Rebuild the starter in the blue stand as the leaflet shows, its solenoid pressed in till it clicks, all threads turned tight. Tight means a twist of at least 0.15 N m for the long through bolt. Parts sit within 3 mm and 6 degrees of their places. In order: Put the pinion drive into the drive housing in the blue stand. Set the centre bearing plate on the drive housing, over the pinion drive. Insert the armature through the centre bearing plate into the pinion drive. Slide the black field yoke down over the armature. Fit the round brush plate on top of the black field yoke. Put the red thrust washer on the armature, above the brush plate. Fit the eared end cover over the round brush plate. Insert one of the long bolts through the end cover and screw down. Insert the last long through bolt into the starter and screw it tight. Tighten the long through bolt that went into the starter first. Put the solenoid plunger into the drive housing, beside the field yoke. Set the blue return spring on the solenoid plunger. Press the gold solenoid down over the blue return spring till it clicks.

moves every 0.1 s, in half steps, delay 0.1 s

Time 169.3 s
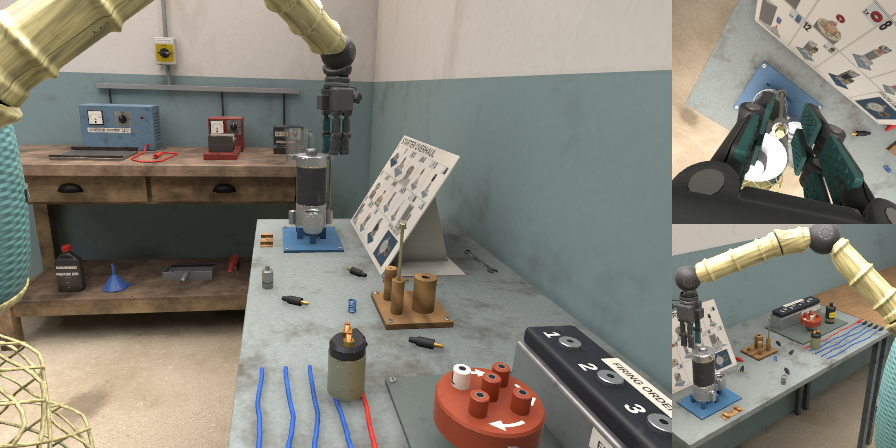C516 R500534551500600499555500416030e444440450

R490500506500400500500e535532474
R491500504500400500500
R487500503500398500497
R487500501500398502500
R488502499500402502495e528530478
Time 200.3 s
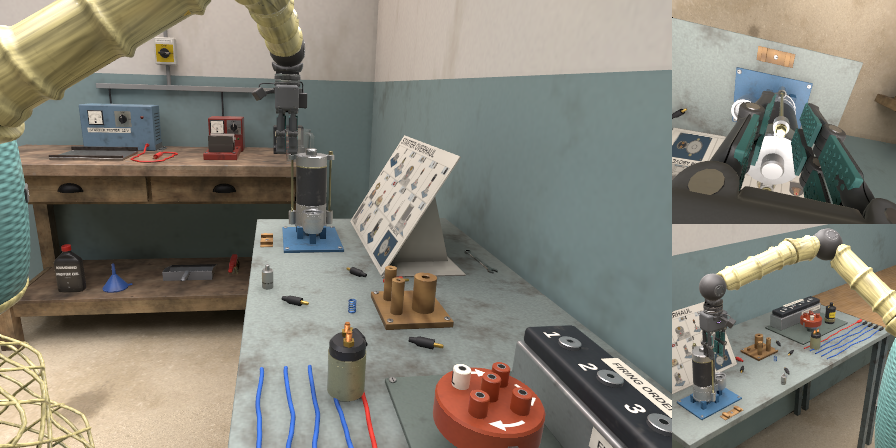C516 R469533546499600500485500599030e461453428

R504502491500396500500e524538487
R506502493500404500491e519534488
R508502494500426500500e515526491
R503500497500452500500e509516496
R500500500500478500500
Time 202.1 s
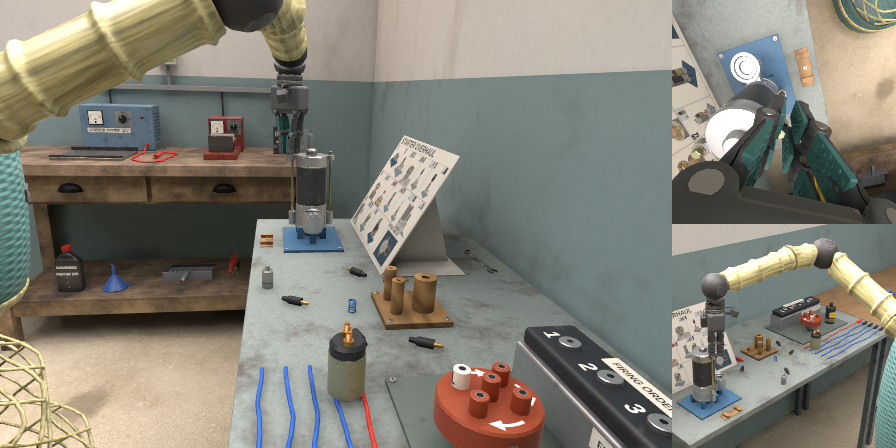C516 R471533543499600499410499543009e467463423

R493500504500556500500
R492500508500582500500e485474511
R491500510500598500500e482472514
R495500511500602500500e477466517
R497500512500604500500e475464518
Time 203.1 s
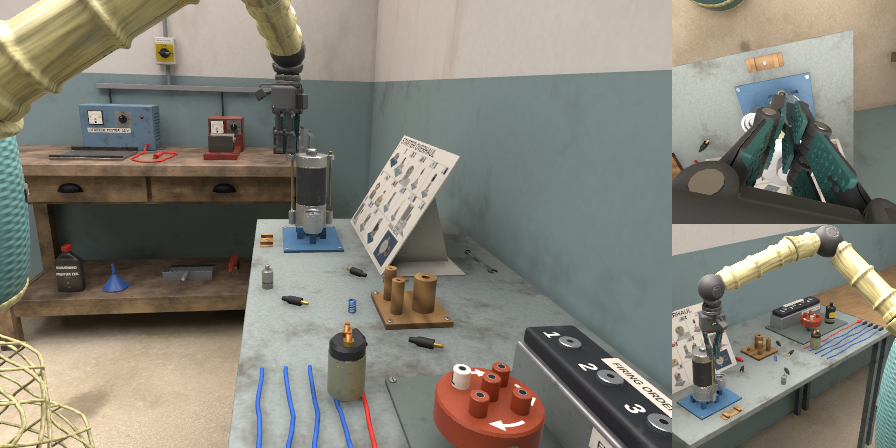C516 R470533548499600500543501590009e456447431

R509500506500604500500e465462524
R511500505498604500500e463462526
R512500503498604500500e461464525
R511500499498604500500e459462525
R509500498498594500500e459464523
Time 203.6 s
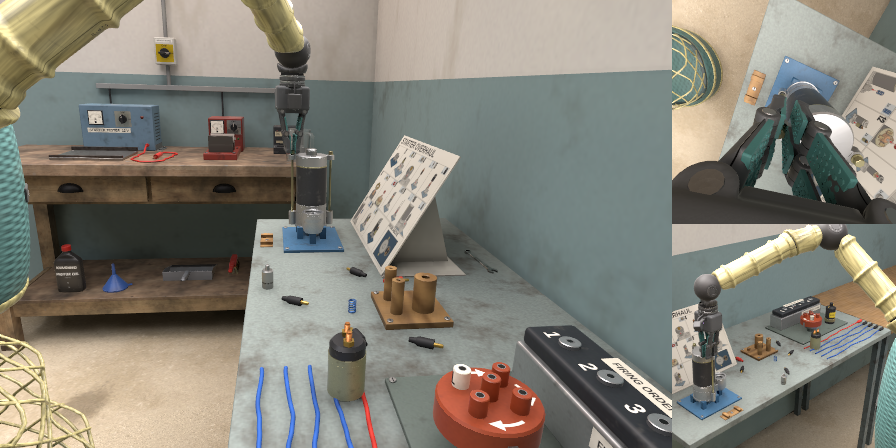C516 R472533549498600500599502514009e447438437

R507500496498574500500e466472520
R505500497498548500500
R501500496498522500500
R499500498498506500512
hold
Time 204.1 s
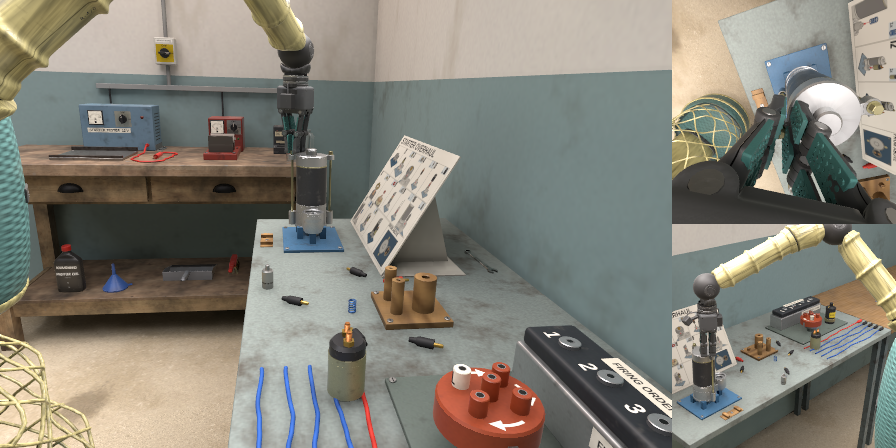C516 R474534549499600501590501457009e440432442

hold
hold
R500500502500488500500
R498498501500468500500
R493498502500444500500e525520484
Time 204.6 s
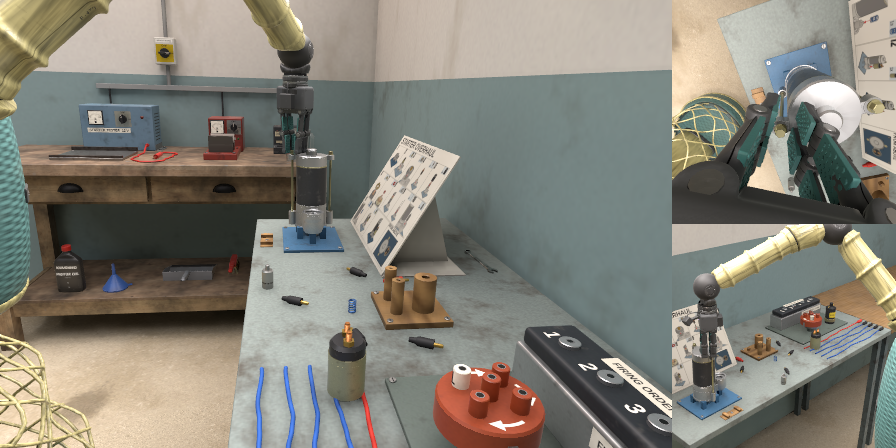C516 R474534549499600500592501460021e440432442

R489498501500418498500
R490500500500402500509e542536473
R488500497500396500500e544540474
R488500497500396500500e539540475
R489500495500396500500e537538476
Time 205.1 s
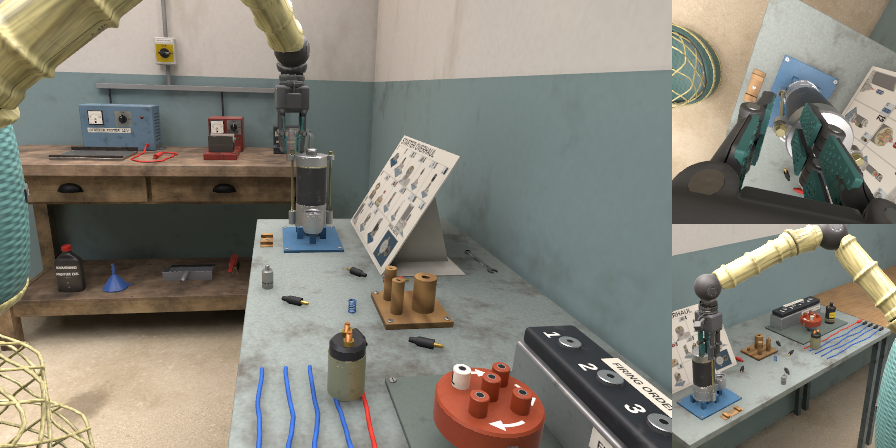C516 R472533549499600500594501534030e449439436

R491500494500396500500e534538478
R494500490500396500500e533538477
R495502488500396500500e533540477
R497500489500396500500e530538479
R499500489500396500500e528538480
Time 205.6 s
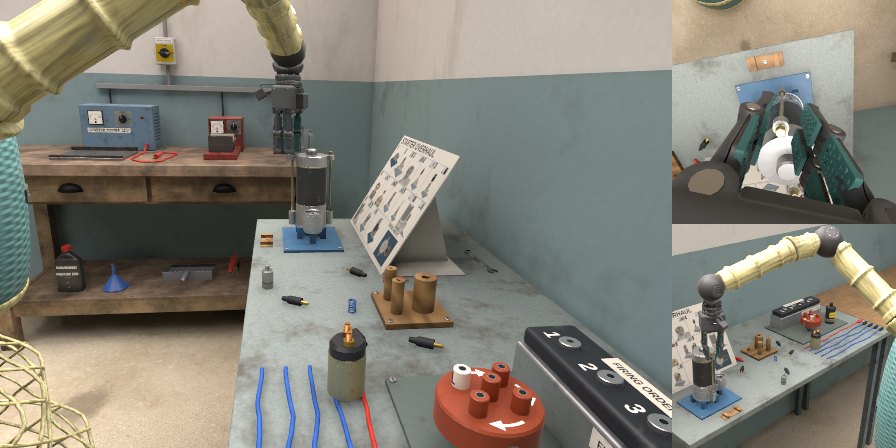C516 R470533547499600500524501597030e458450430

R500500490500396502500e527538482
R502500490500396500500e525538484
R505502489500396500500e522538485
R506502491500406500491e519534488
R505500495500426500500e514524493
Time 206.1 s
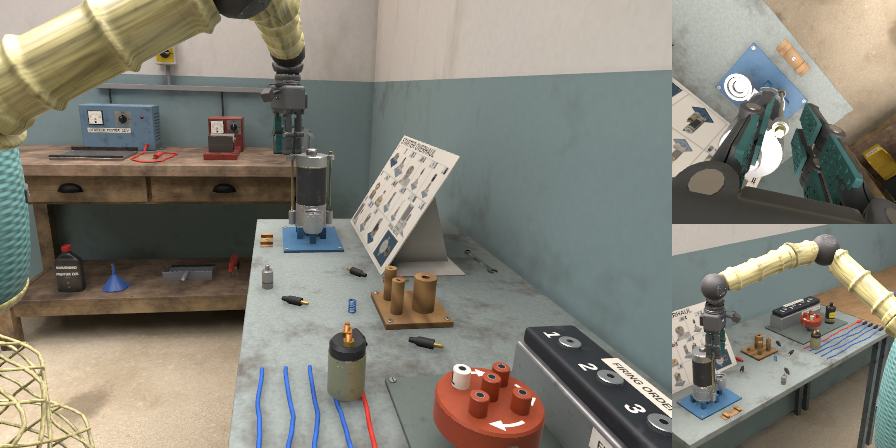C516 R470533544499600499432500574030e465460425

R502500499500452500500
R500500500500478500500
hold
hold
hold
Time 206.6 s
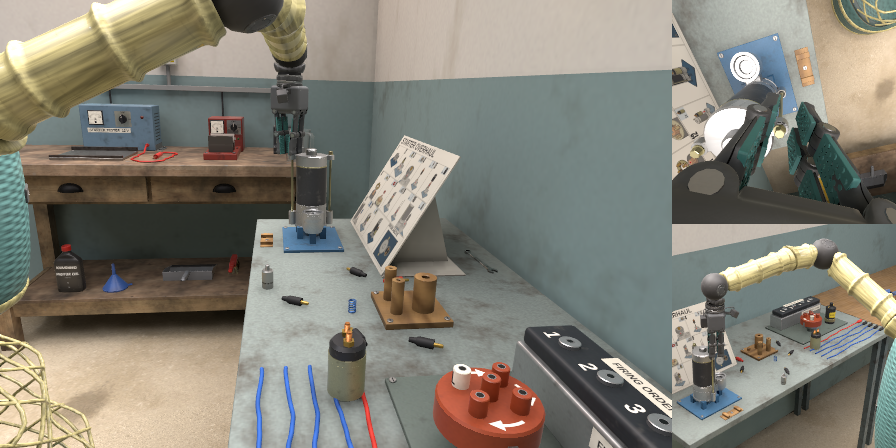C516 R471533543499600499409500542021e467464424

hold
R500500500500500500479
hold
hold
hold
R498500501498510500500
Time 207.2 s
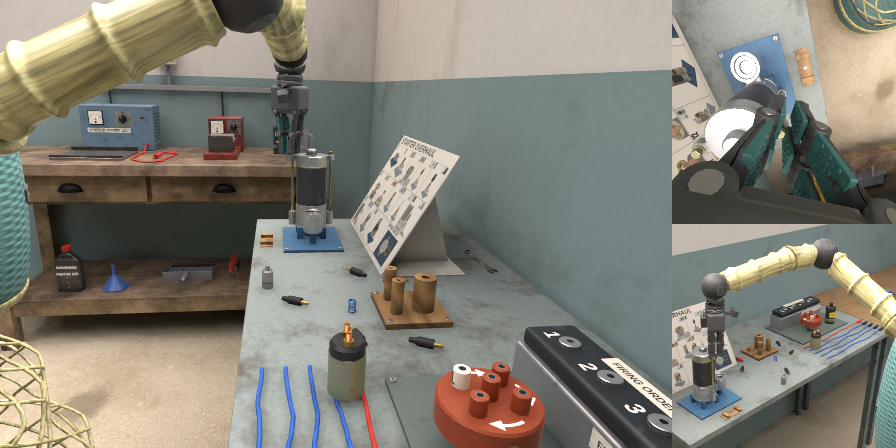C516 R471533543499600500410499543009e467464423

R495500503498530500500
R493500504500556500500e490484506
R492500508500582500500
R493500511500598500500e483470512
R493500511500604500500e480466514
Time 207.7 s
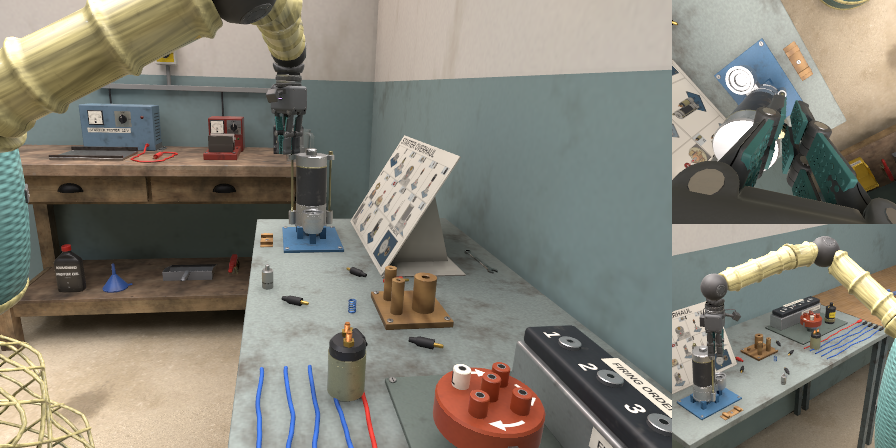C516 R470533544499600499433500574009e465460425

R497500512500604500500e475464516
R499500512500604500500e473462518
R501500513500604500500e472464520
R503500511500606500500e472462522
R506500510500604500500e470464521
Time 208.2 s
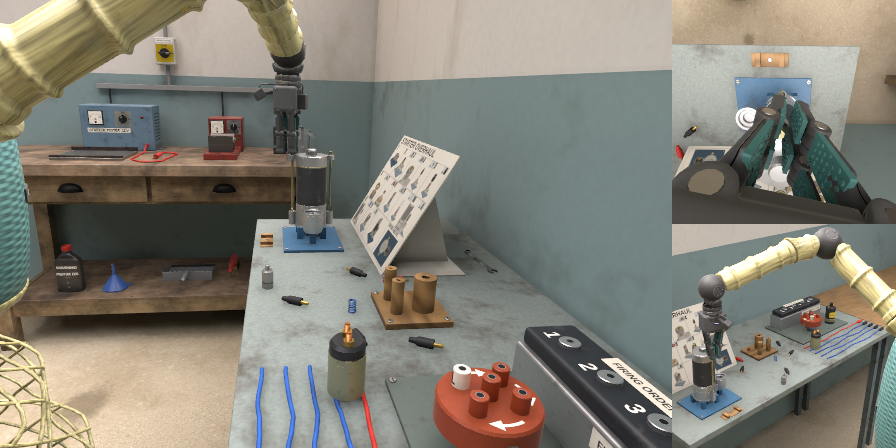C516 R469533547498600500525501597009e458450430

R508500508498604500500e467462523
R509500506498604500500e465462524
R511500505499604498500e463462524
R512500503499604498500e461462525
R510500500498604500500e458460527
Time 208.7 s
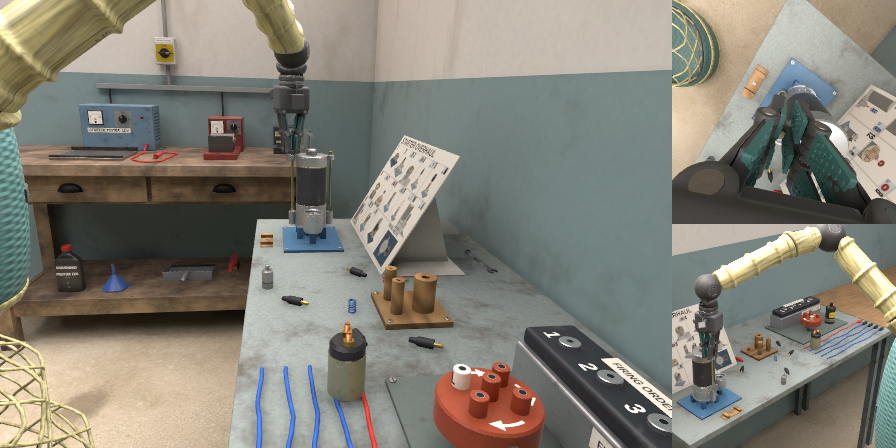C516 R472534549498600500594502534009e450440436

R511500499498594500500e459464523
R507500498499574498500e466472520
R505500497499548498500
R500500498498522500500
R500500498498506500512
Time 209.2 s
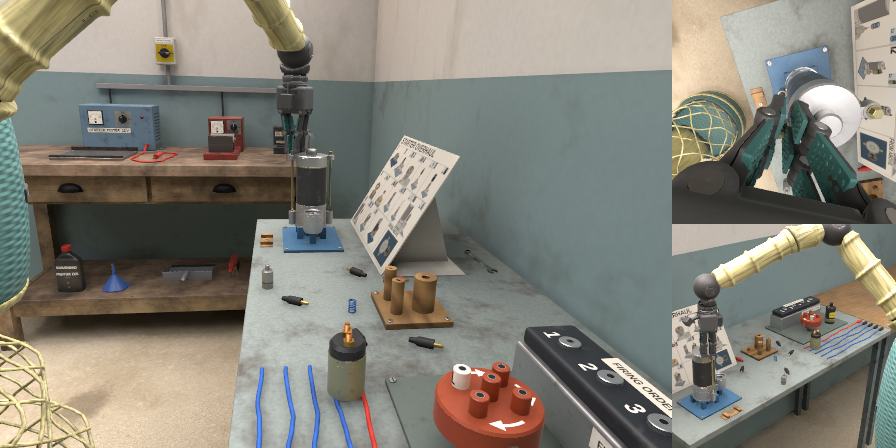C516 R474534549499600501591501459009e441432441

hold
R498500500500498500500
hold
R498500501500488500500
R498498501500468500500
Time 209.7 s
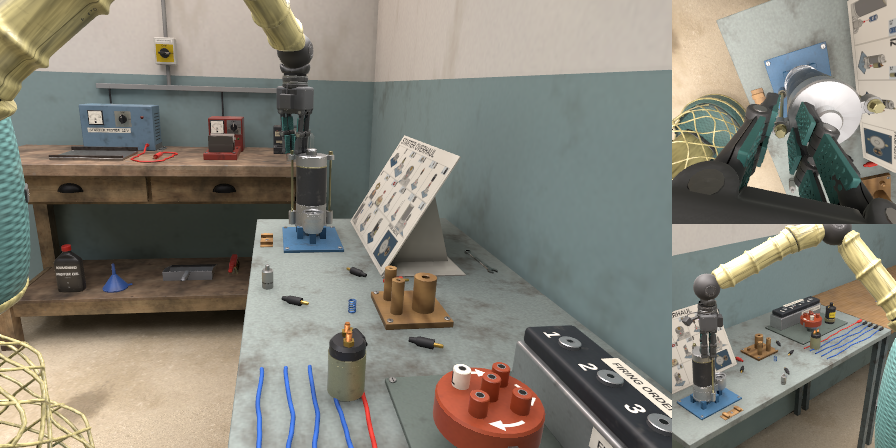C516 R474534549499600500590501457021e441432441

R494498500500444500500
R492498500500418500500e534530480
R487500501500402500509e541538475
R488500499500396500500e541540475
R488500497500396500500e539538477
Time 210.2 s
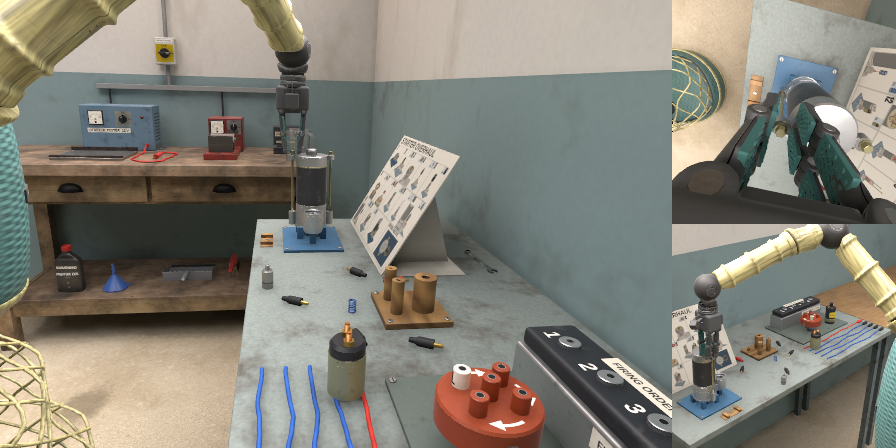C516 R472533549499600500599501515024e447438437

R489500493500396500500e537538476
R492500492500396500500e534538478
R494500492500396500500e533538477
R494500490500396500500e530538479
R497500489500396500500e528538480
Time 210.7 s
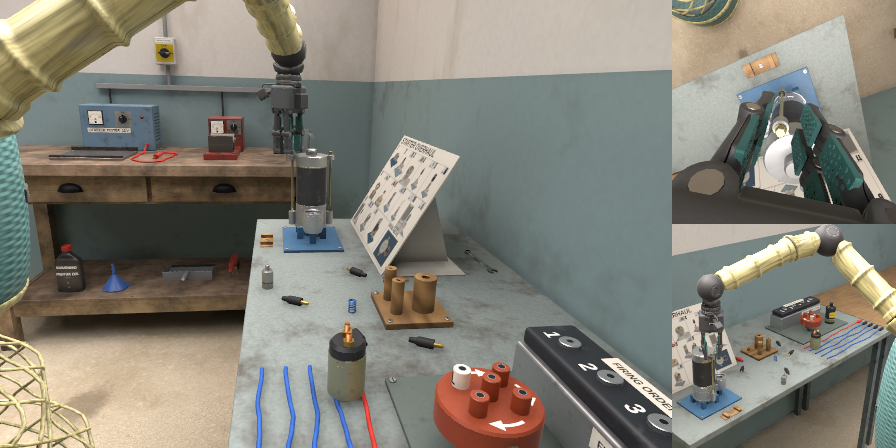C516 R470533547499600500542501591030e457448431

R499500489500396500500e528538480
R501500488500396500500e527538482
R502500490500396500500e525538484
R504502491500396500500e522538487
R506502491500406500491e519534490
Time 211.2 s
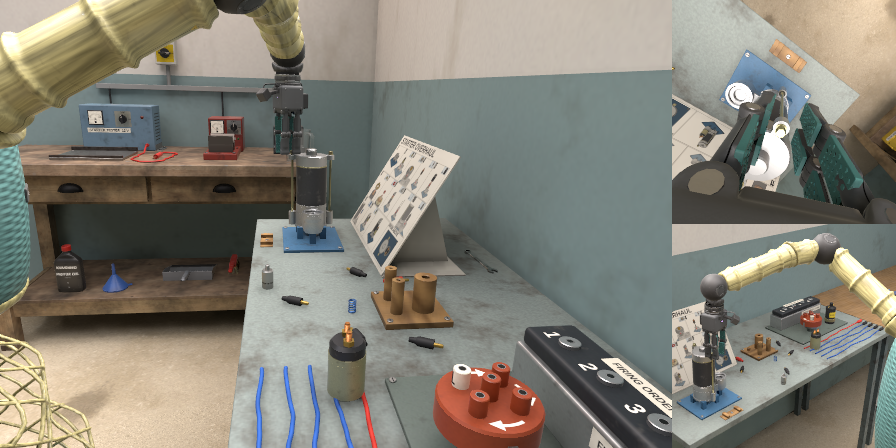C516 R470533544499600500448500586030e464458425

R505502495500426500500e514524493
R503500497500452500500
R500500500500478500500
hold
hold
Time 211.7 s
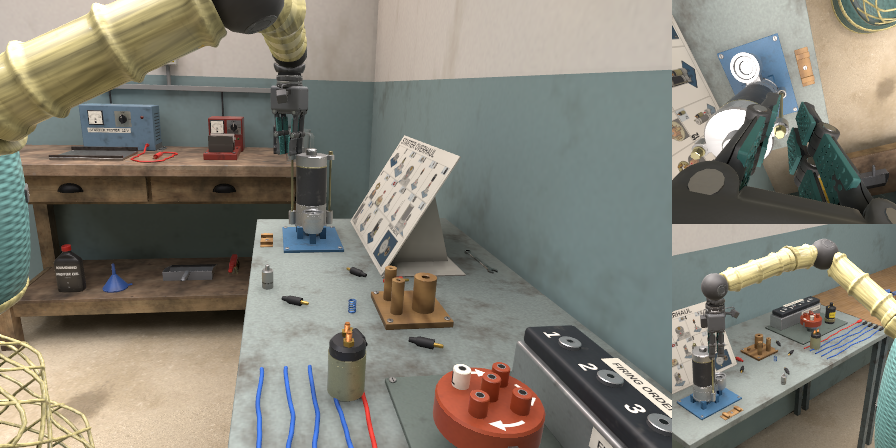C516 R471534543499600500410500543021e467464423

hold
hold
R500498500500500500479
hold
hold
hold
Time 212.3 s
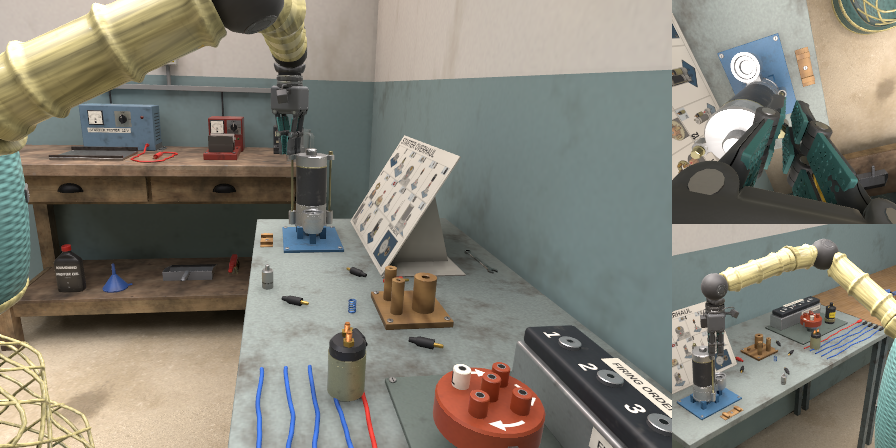C516 R471533543499600499410500543009e467464423

R498500501500510500500
R495500503500530500500
R495498505500556500500e490482508
R492498508500582500500
R493500511500600500500e482470514
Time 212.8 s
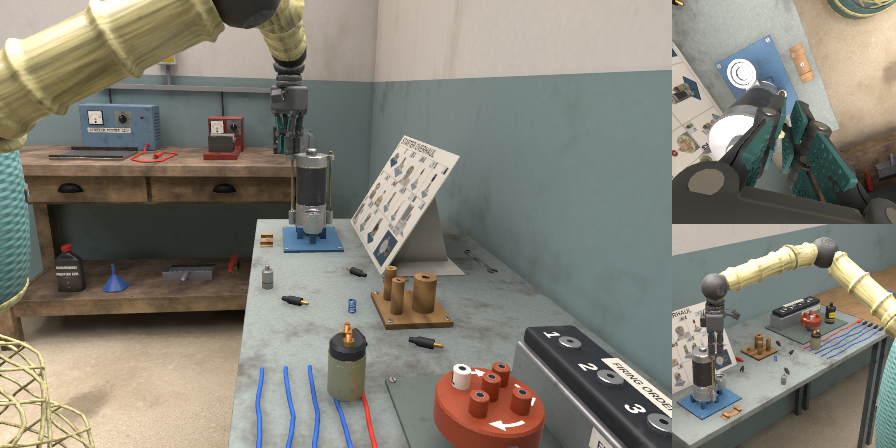C516 R471534543499600499421500562009e466462424

R495500511500604500500e480468515
R497500512500604500500e477466517
R499500512500604500500e474462520
R501500513500604500500e472462520
R503500511500604500500e470462521
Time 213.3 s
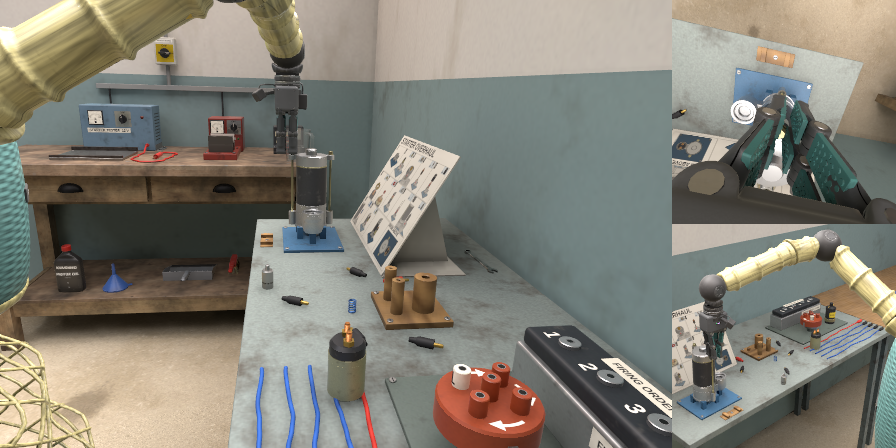C516 R469534546499600500505500600009e460453429

R506500510500606500500e468462521
R508500508500604500500e467462523
R509500506498604500500e465462524
R511500505498604500500e465462524
R512500503498604500500e461462523
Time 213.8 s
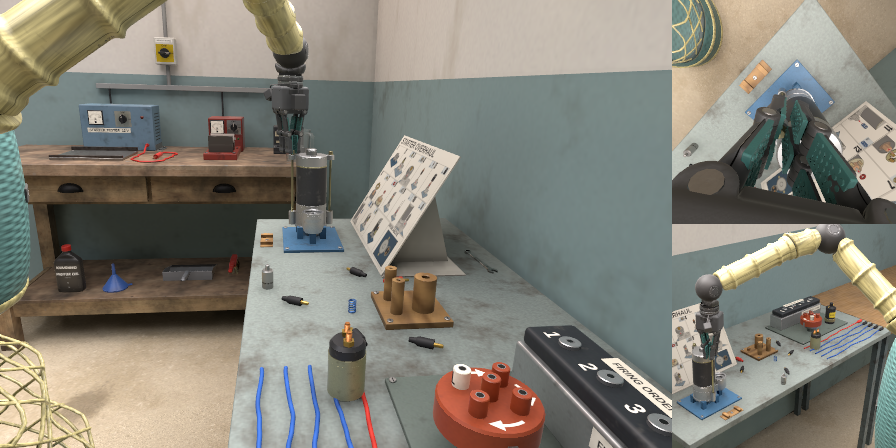C516 R471534549498600500586501551009e452443434

R510500500499604498500e459462525
R511500499499594498500
R507500498498574500500
R505500497498548500500
R502500499498522500500
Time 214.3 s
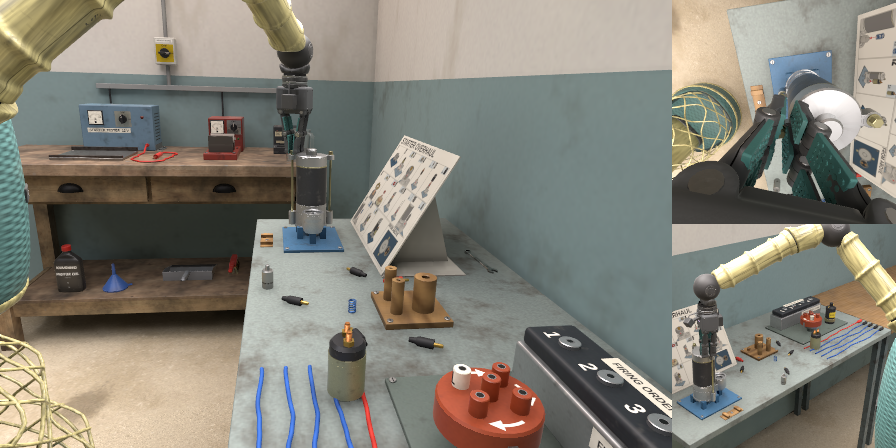C516 R474534549499600501594501466009e443434440

R500500498500504500512
hold
hold
hold
R498498501499490498500
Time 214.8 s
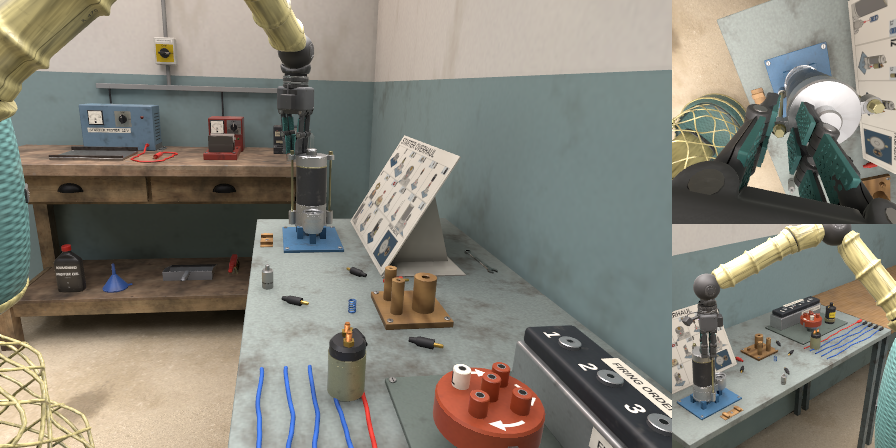C516 R474534549499600500591501458021e441433441

R495496503500470498500
R491498502500444500500e527522484
R492500500500418500500e538534479
R490502500500402500509e541538477
R488500499500398500500e541538477
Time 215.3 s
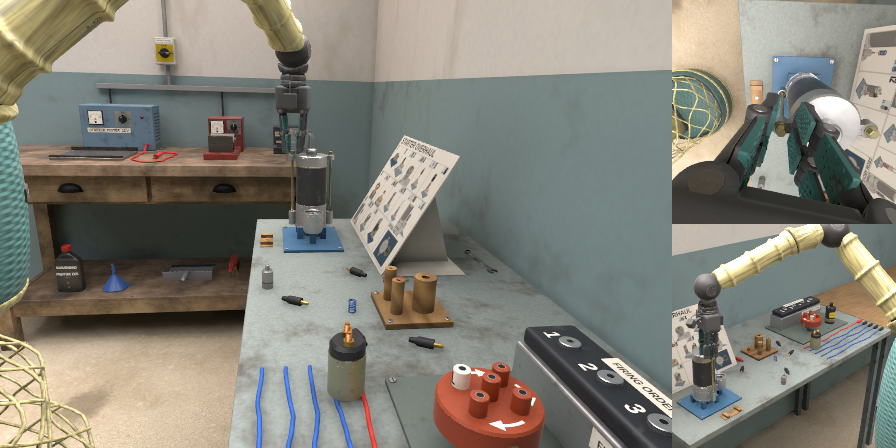C516 R473533549499600500600501496021e446436438

R486500497500396500500e538538479
R491500494500396500500e534538478
R492500492500396500500e534540478
R492500492500396500500e532538479
R494500490500396500500e530538479
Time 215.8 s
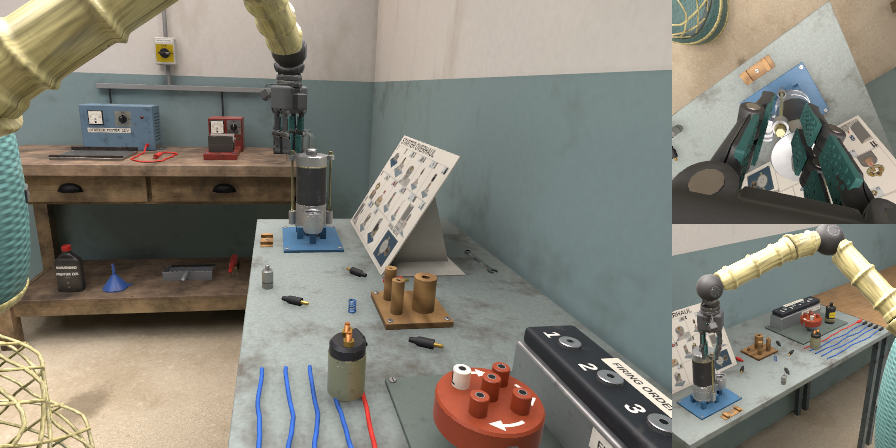C516 R470533548499600500559501581030e456447432

R497500489500394500500e530540481
R500500490500396500500e528538480
R501500488500396500500e525536482
R502500490500396500500e524538485
R504500491500394500500e522538487
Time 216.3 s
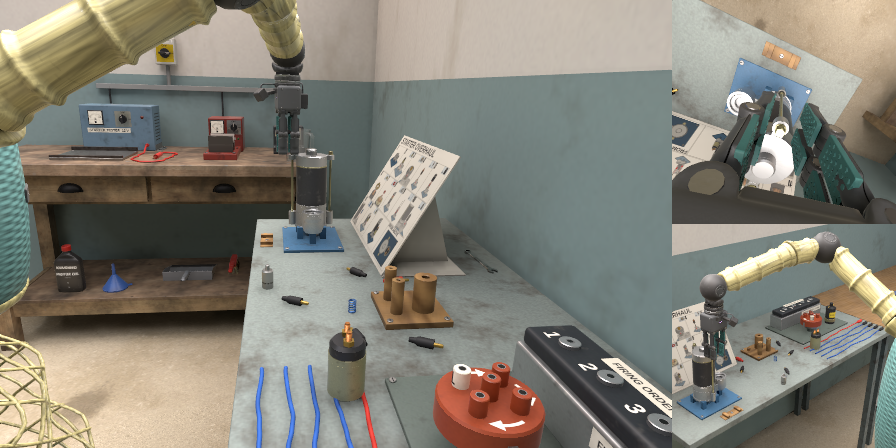C516 R470533545499600500466500594030e463457426

R506502491500406500491e519534490
R505502495500426500500e514526493
R502502499498452500500
R500500500500478500500
hold
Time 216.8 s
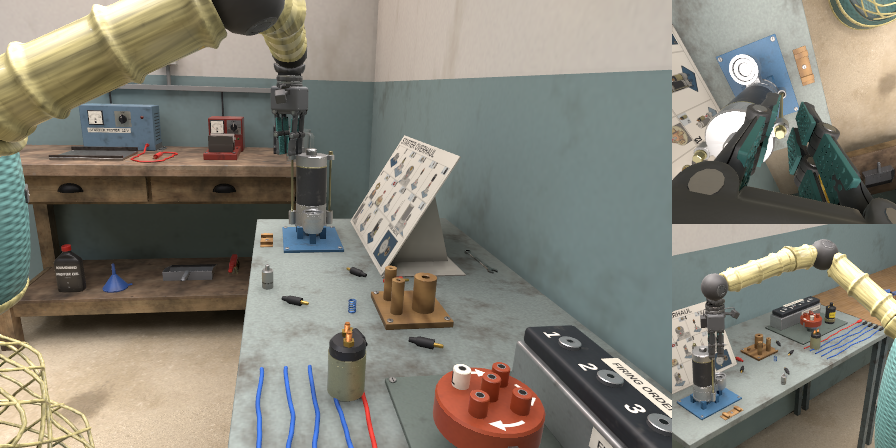C516 R471534543499600499411500545021e468464424

R500500498500500500500
R500500500
hold
hold
hold
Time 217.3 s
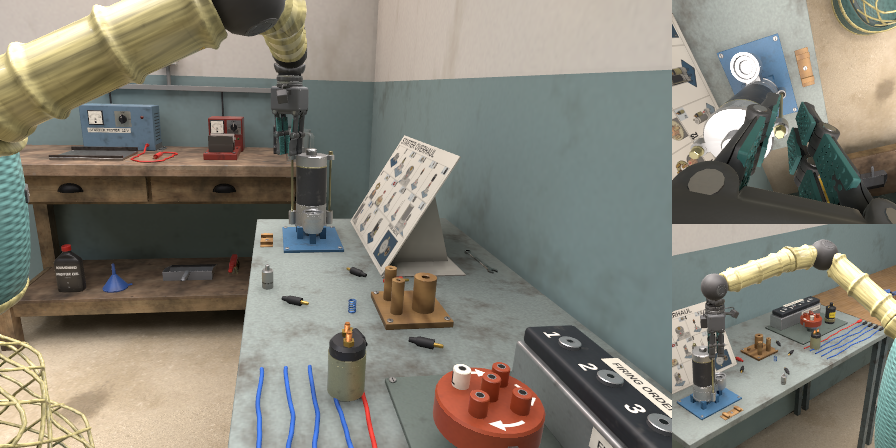C516 R471534543499600499409500542021e468465424

R500498500500500500479
hold
hold
hold
R498500501500502500500
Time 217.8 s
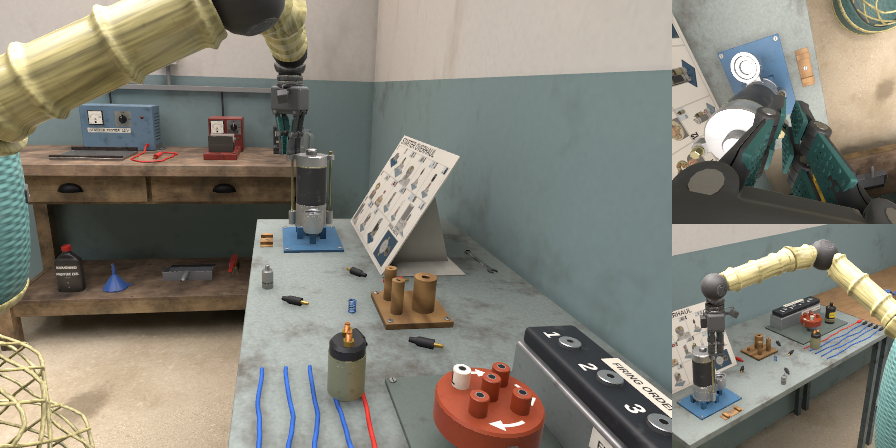C516 R471534543499600499409500542009e468465424

R498500501500520500500
R495500503500542500500
R492500506500570500500e490480508
R492500508500592500500e485474511
R493500511500602500500e480466514
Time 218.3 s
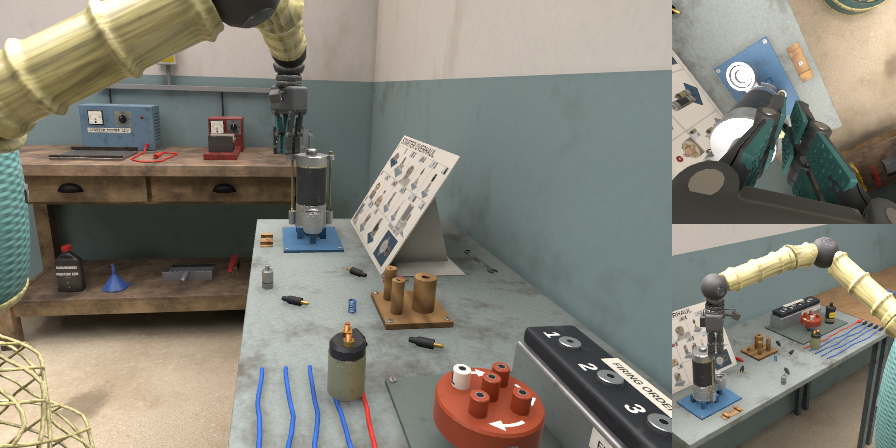C516 R470534544499600499427500568009e466462424

R495500511500606500500e477464517
R499500512500606500500e475464518
R501500513500604500500e472462520
R503500511500604500500e472462520
R505500512500604500500e472464522
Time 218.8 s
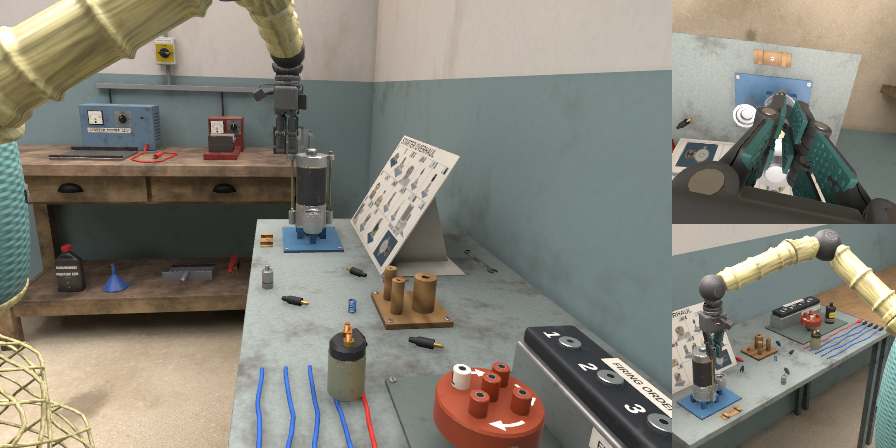C516 R469534547499600500515500599009e460452429

R508500510498604500500e469464523
R508500508498604500500e467462523
R511500507499604498500e464460522
R512500503499604498500e461462523
R512500501499604498500e461462523
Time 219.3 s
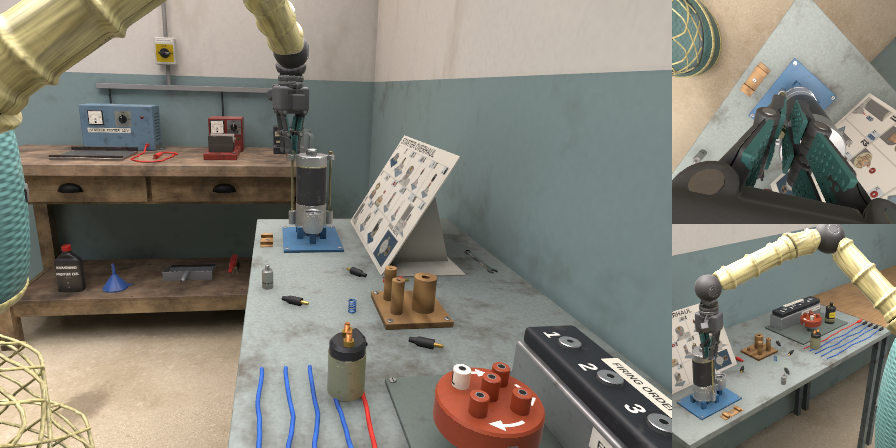C516 R471534549498600500590502543009e452442435

R511500499499602498500
R509500498498586500500
R507500498498562500500
R503500497498534500500
R500500498499512498512
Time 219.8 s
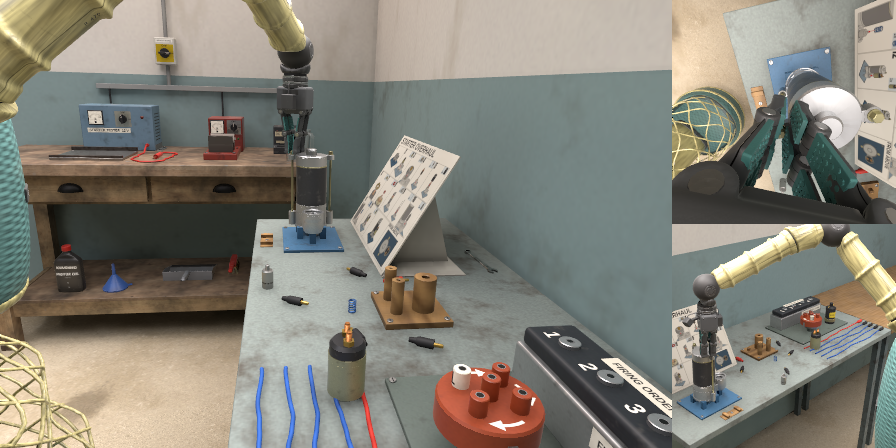C516 R474534549499600500592501462009e442434441

hold
R500498500500498500500
hold
R500500500500498500500
R496498501500480500500e512510493
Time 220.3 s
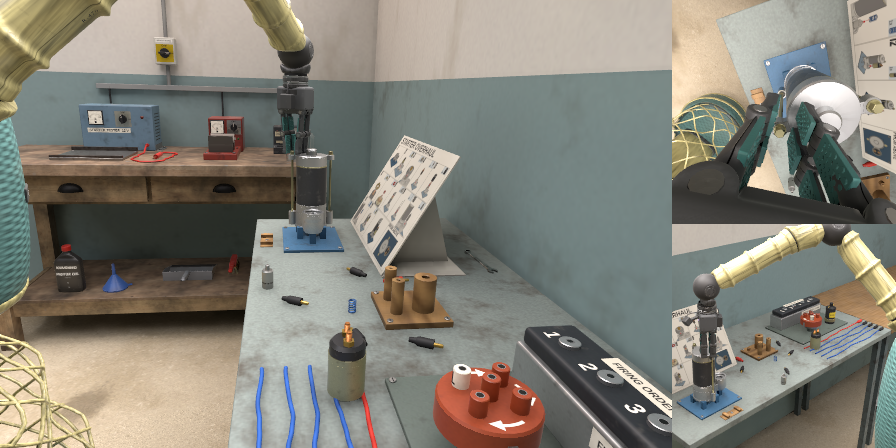C516 R474534549499600500590501457021e441433441

R493498502500458500500
R494500500500430500500
R489500501500408500509e538534479
R488500499500398500500e541540475
R488500497500396500500e539540475
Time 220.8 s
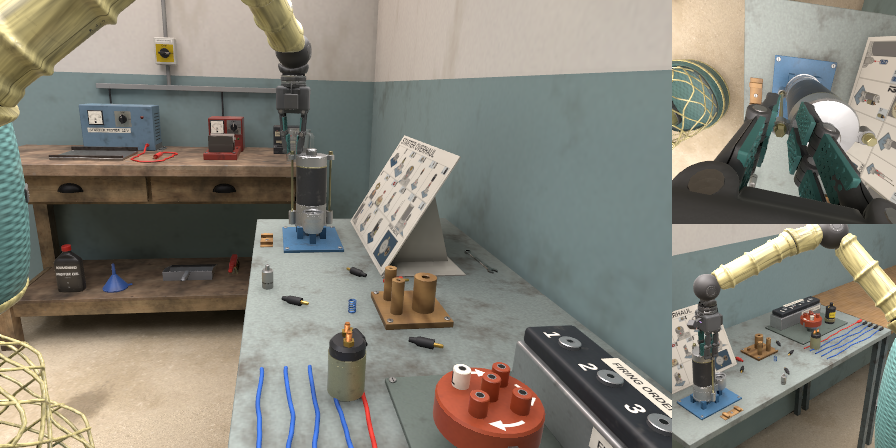C516 R473533549499600500600501505023e447438438

R489500495500396500500e537538476
R489500493500394500500e534538478
R492500492500396500500e533538477
R494500490500396500500e530538479
R497500489500396500500e528536480
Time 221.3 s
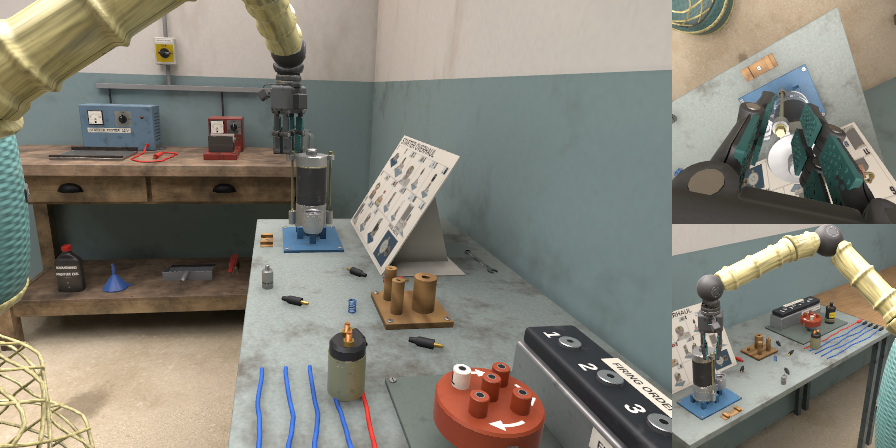C516 R470533548499600500551501586030e457448431

R497500489500396500500e528538480
R499500489500396500500e527538482
R502500490500396500500e525538484
R504502491500396500500e522538485
R506502491500398500491e520536486
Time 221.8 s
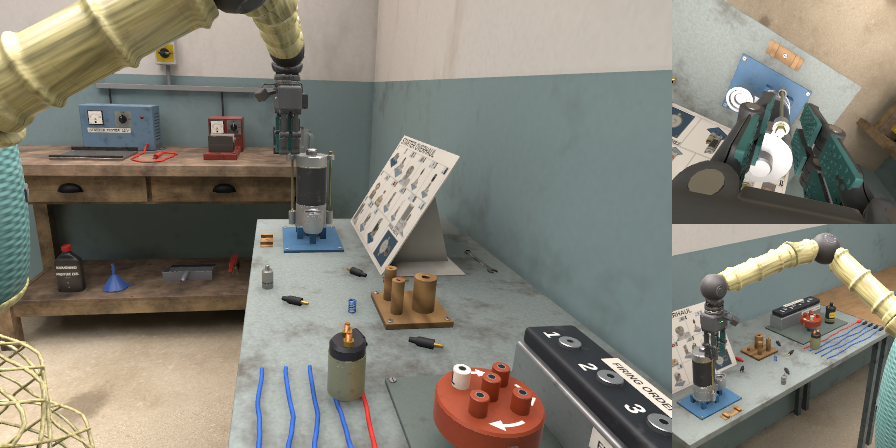C516 R470533545500600500457500590030e464458426

R506502493500416500500e517528492
R503502495500438500500e512522495
R502500499500466500500
R500500500500488500500
hold
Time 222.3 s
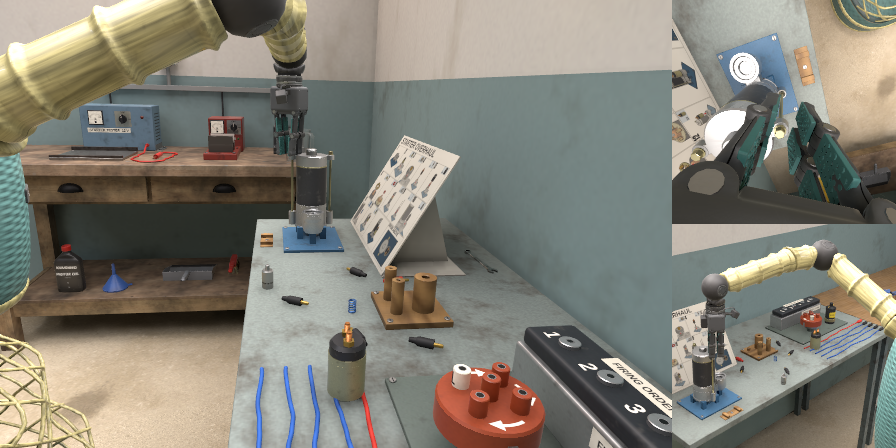C516 R471534543499600500410500544021e468465423

hold
R500500500498500500479
hold
R500498500500500500500
hold
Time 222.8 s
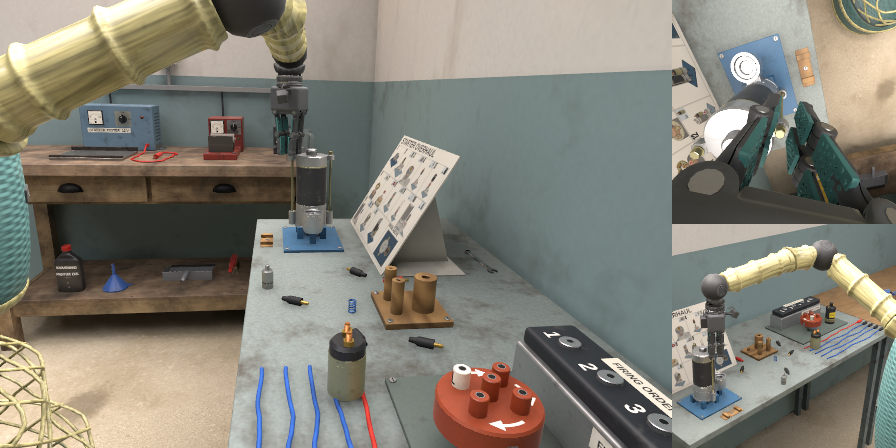C516 R471534543500600499409500543010e468465424

R498498501500502500500
R498500501500520500500
R495500503500544500500
R494500507500570500500e490480508
R494500509500592500500e484472513
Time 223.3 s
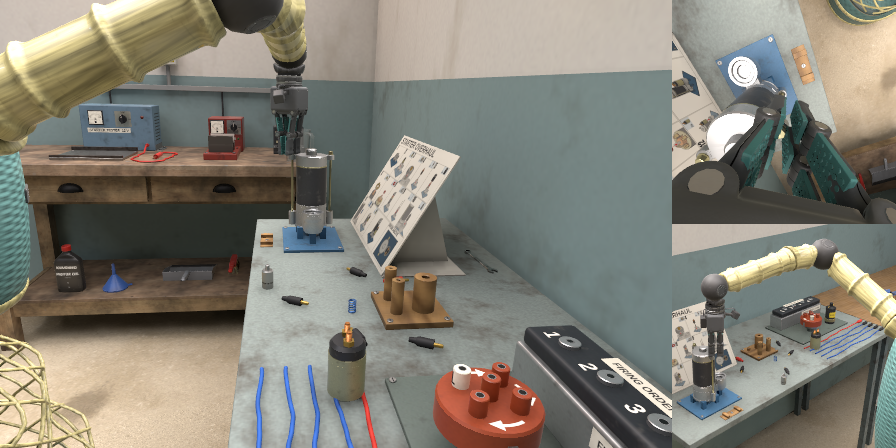C516 R471534543499600499417500556009e467463424

R493500511500602500500e480466515
R495500513500606500500e477464517
R499500512500606500500e477464517
R501500513500604500500e475464518
R503500511500604500500e472464520
